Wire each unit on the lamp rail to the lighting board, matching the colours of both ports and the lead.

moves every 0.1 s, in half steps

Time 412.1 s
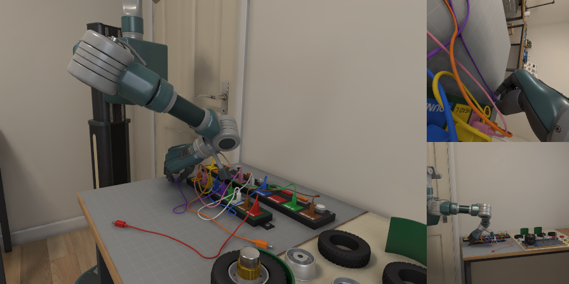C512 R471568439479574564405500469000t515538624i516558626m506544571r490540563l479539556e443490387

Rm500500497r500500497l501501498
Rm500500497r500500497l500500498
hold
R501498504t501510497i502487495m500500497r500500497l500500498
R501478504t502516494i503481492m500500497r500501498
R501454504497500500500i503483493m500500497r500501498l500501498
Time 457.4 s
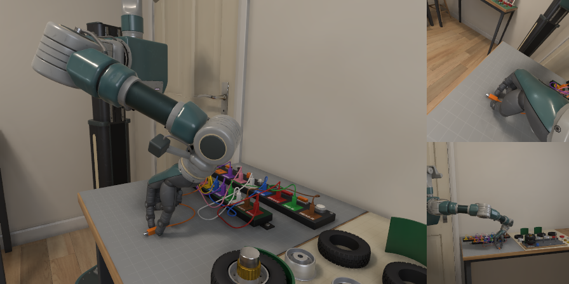C512 R471567372481597485432498574006t515532625i515562625m507545563r490543556l478541551e430487382

Rm500499505r500499504l500499504
R500498503m499499507r500497504l500499502
R500496503m499500505r500498504l500500502
R500492503m500500505
R500484503
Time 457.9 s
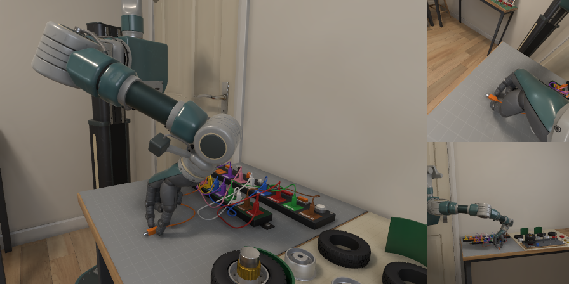C512 R471567372481597485432498574006t515532625i516562625m506544573r490539564l478540556e430487382

R500478503r500500502l500500502
R500470503
R500474503r500501501
Rl501500501
hold
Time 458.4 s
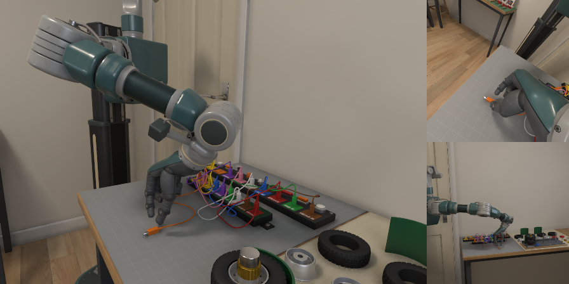C512 R471561372481597484432499574006t515532625i516562625m507544574r490540566l478540559e428485381

R498498501
Rl500499501
hold
R498498504500498500500
R498494504499490498500
R500490503499480498500
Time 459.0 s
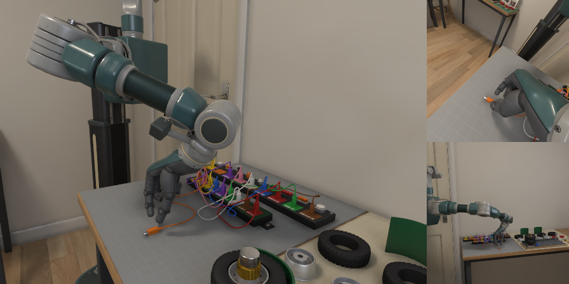C512 R471560372482597483429499570006t515532625i516562625m507544574r490540566l478539560e428484381

R500488503499472498500
R498488504500466500500
R498488504500462500500
R498488504502460499500e502484499
R498490504502462499500
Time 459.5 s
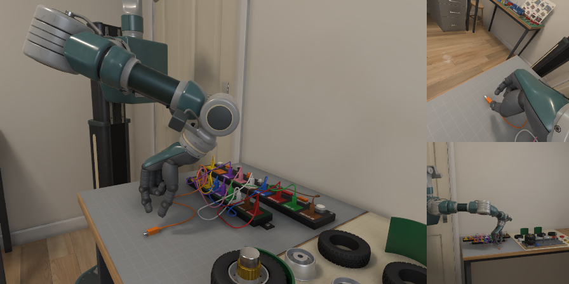C512 R471558372490597480410499543006t515532625i516562625m507544574r490540566l478539560e427481381

R498490504502462499500
R498492504503462500500
R500492503503462500500
R500492503504462499500
R498492504504462499500
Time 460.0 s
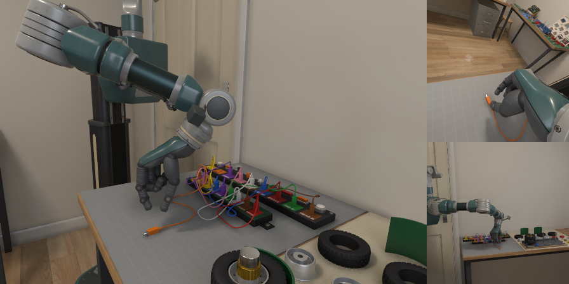C512 R471556372497598481400499508006t515532625i516562625m507544574r490540566l478539560e425478380

R498492504504462499500
R500494503506462501500
R501494502506464501500
R501494502507464500500
R500494503508462501500
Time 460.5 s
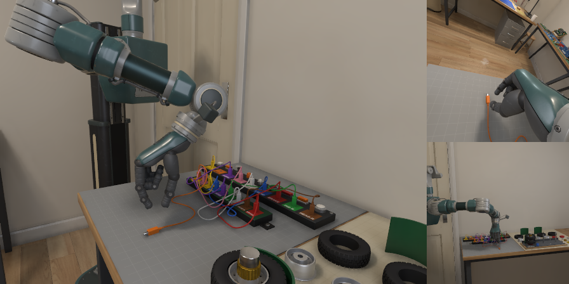C512 R471555372503599487404500474006t515532625i516562625m507544574r490540566l478539560e421476380

R500496503507462503500
R501496502507464503500
R501496502508464504500
R501496502509464506500e490488500
R501496502509464506500
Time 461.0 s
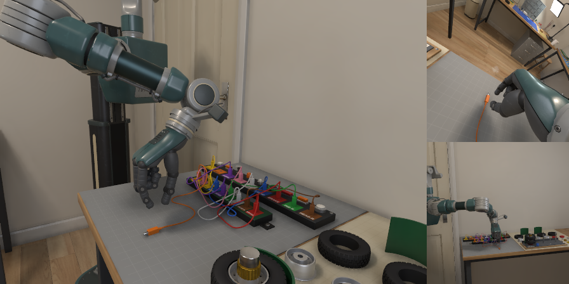C512 R471554372502600496418499443006t515532625i516562625m507544574r490540566l478539560e418474379

R502496503509464506500
R504498502507464507500
R502500503509464509500
R504500502509464509500
R504498502507464510500
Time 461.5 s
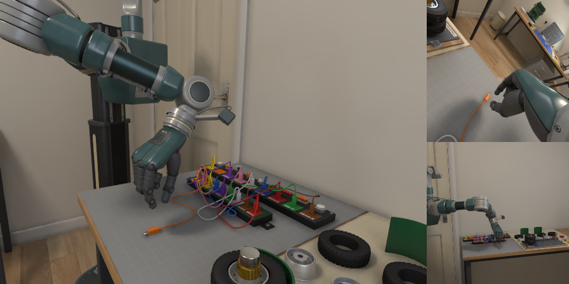C512 R472554373494600504442500419006t515532625i516562625m507544574r490540566l478539560e415473379

R502498503508464511500
R502500503506466513500
R504502502506466513500
R505502504505464514500
R505502507505466514500
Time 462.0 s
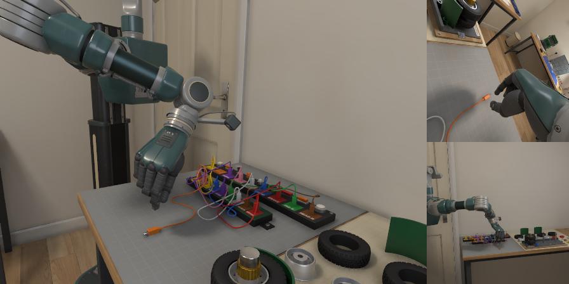C512 R473554373481598507469501405006t515532625i516562625m507544574r490540566l478539560e416472379

R505502507503466515500
R503502505503466518500e511492502
R503504505503466518500
R506504505502466516500
R505504507500466517500e507510500
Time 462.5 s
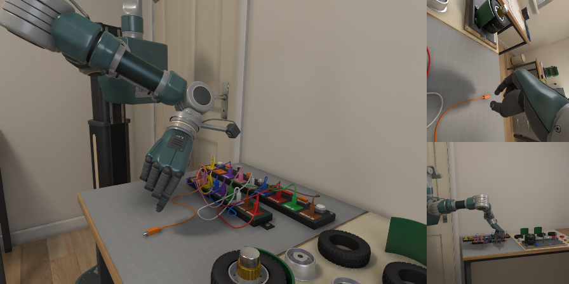C512 R474556373463593500503501400006t515532625i516562625m507544574r490540566l478539560e419471380

R502504506498468518500e507514500
R502506506495468518500
R503508505495468518500
R505508507495468518500
R503508508494468519500e510510500
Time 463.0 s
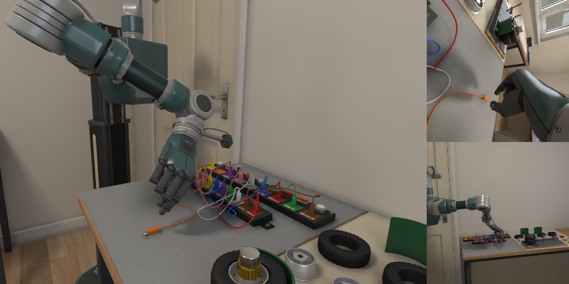C512 R474557374450585484533501406006t515532625i516562625m507544574r490540566l478539560e422472380

R501508509492468520500e510520500
R500510507491468519500
R500512507491468519500
R500512507488470518500
R500512507489474515500
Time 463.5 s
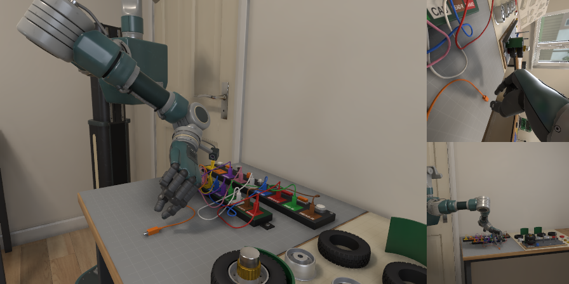C512 R474560374444573461558502419006t515532625i516562625m507544574r490540566l478539560e427475381

R500510507491480511500
R498506504496488505500
R500502503498496501500
hold
R500498503
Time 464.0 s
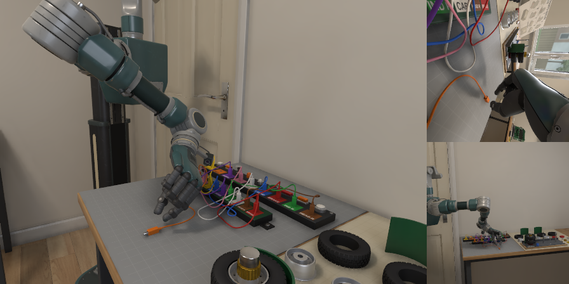C512 R474561374444570455564502423006t515532625i516562625m507544574r490540566l478539560e429475382

hold
hold
R492504496500502500500
R486510490500504500500
R486516490
R491518494e490522497
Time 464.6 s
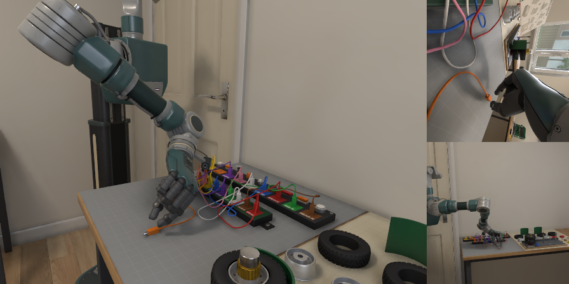C512 R472564372443570456563502422006t515532625i516562625m507544574r490540566l478539560e427476381

R493518497e488528496
R494518499e490524497
R498514501e500516500
R500508503e502506499
R500504503e502504499
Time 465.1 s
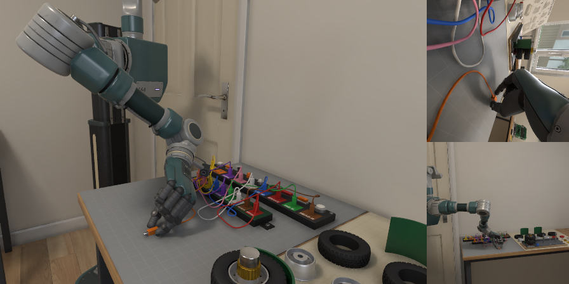C512 R471568372443570456563502422006t515532625i516562625m507544574r490540566l478539560e426481381

R500500503e499502498
R500500503
hold
Rt500504500i500497500
Rt500506500i500495500
Rt500506500
Rt500506500i501493500
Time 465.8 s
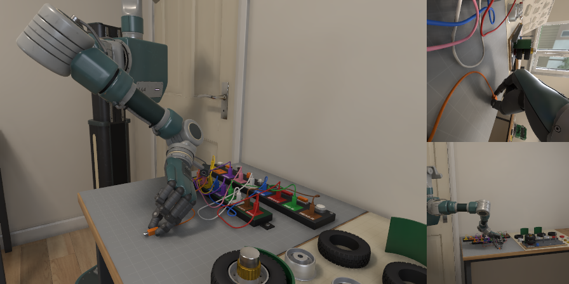C512 R471568372444570456563501422000t515536625i515560626m507544574r490540566l478539560e426481381

Ri501493500
Rt500504498i501494498
Rt501509496i502491496m500500497r500500497l501501498
Rt501510496i502490495
Rt501510497i502489496m500500497r500500497l501500497
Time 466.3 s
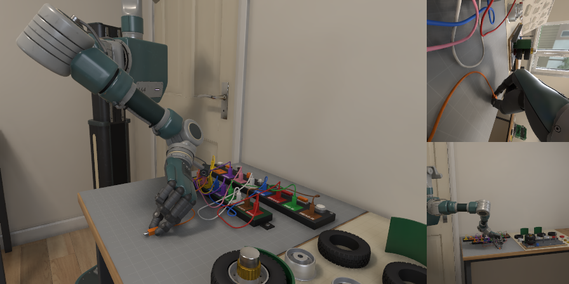C512 R471568372444570456563501422000t515539624i516559626m507544572r490540564l479540558e426481381

Rm500500497r500500497l501500498
Rm500500497r500500497l500500498
Rm500500497r500500497l500500498
hold
R500496503t501511497i502487496m500500497r500501497l500501498
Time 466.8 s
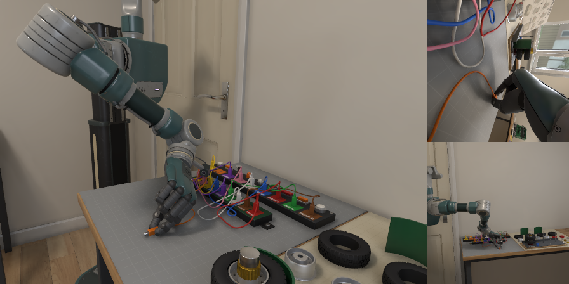C512 R471568372443570456563502422000t515539624i516559626m507544567r490540559l479540554e426481381

R500478503t502517494i503481493m500500497l500501498
R500454503500502497500t502517494i503482494m500500497l500501498
R500438507504508492500t502511496i502488496m500501497r500501498l500501498
R505432514510514486500t501510497i501490497
R512430524513518481500r499501499l500501499
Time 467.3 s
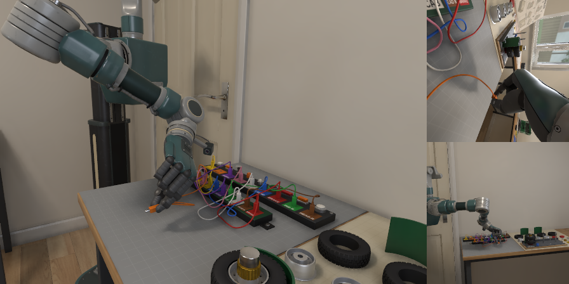C512 R472555374446576464557501418000t515538625i516558626m507545563r490542556l478541551e420476380

R516430533514522478500r499501499
R519438545514524475500i502490497
R524450554514524475500i502489496r500501500
R525466560513524474500i502490497
R527478562510524473500t502510497
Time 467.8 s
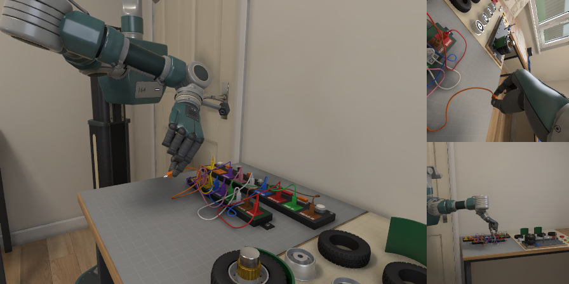C512 R479542388461591484538501408000t515538625i516558626m507545563r490543556l478542551e419471380

R525490563510524473500
R525496563509524471500
R525498563508524473500
R525498563508524473500
R526498565506524471500
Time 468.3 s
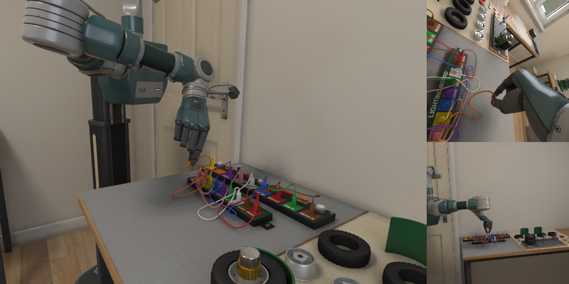C512 R487542405484599498517501401000t515538625i516558626m507545563r490543556l478542551e426473381

R524498566504524470500e539494510
R524498566501524470500e553474519
R524498566501524470500e555468522
R524500566501524470500e557478526
R523500567499524471500e563480531
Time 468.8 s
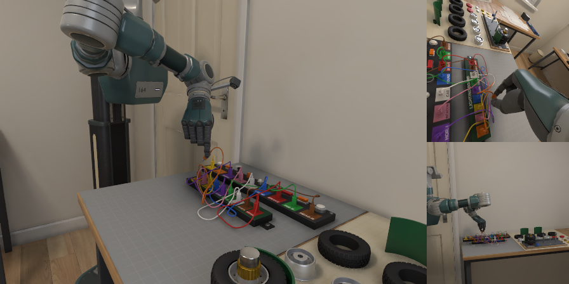C512 R494542422512599499495500400000t515538625i516558626m507545563r490543556l478542551e440469386

R523500567498524472500e571482538
R527498569496524471500e576476549
R525500570496524471500e580472561
R524502569494524470500e583466576
R524506566492524471500e582480582
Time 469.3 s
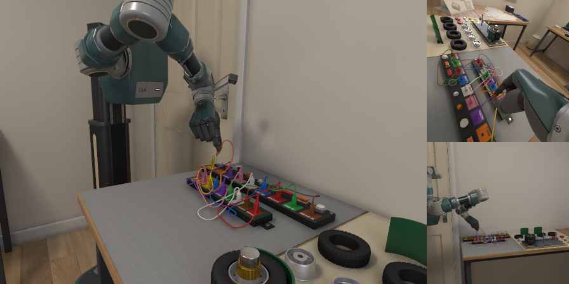C512 R502542439537592489473499404000t515538625i516558626m507545563r490543556l478542551e462462402

R524512566490524472500e577510578
R521522561490524472500
R518532553490522472500
R513536542488522472500e552546566
R509534533487522475500e540550557
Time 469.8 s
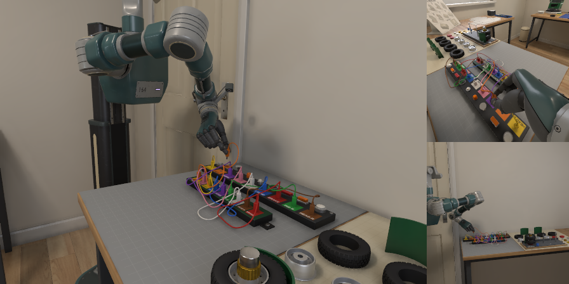C512 R508548452555578470453499412000t515538625i516558626m507545563r490543556l478542551e480470422

R505526521488520479500e524558534
R500518510491514484500e512548516
Re505526507
R498502501499502498500
hold
